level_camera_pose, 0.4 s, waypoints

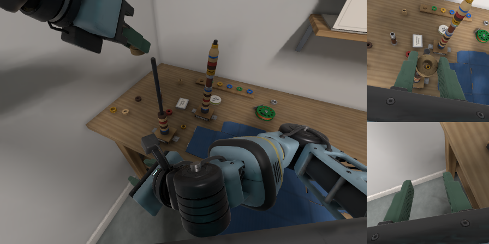R -106 351 141, -63 65 42, 55 0 83, 43. L -92 106 296, 37 64 67, 88 0 -48, 29. Base. Head -6 49. Camera 1258, 0 75 66, 100 0 0
R473588285437565542555500583043 L477526324537564567588500452029 B500500500 E500500

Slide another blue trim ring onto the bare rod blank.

R498583316451565558577500564043 L477530324537564567588500452025
